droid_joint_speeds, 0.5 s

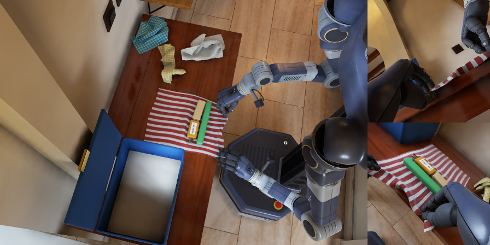R joints -2 -18 -22 115 1 -61 4, 332 -26 20, -6 16 -98, 94 34 0, 0, tips 14 42 125, 22 52 126, 2 48 125, -12 47 121, -27 49 110. L joints -57 -31 4 62 36 86 -17, 313 144 3, 93 -25 -25, -25 6 -97, 7, tips 15 -35 125, 21 -59 125, 4 -55 125, -13 -52 122, -28 -55 109. Torso joints 619. Base. Camera 402 538 1233, 7 -37 -93, -97 -23 2

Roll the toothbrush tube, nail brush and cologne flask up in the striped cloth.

[0.00, 0.00, 0.00, 0.00, 0.00, 0.00, 0.00, 1.00, 0.000, 0.000, 0.000, 0.000, 0.000, 0.000, 0.000, 0.000, 0.000, 0.000, 0.000, 0.000, 0.000, 0.000, 0.000, 0.00, 0.00, 0.00, 0.00, 0.00, 0.00, 0.00, 1.00, 0.000, -0.017, 0.000, 0.000, 0.014, 0.000, 0.000, 0.012, 0.001, 0.001, 0.002, 0.000, 0.002, 0.009, 0.000, 0.000, 0.000, 0.000, 0.000]
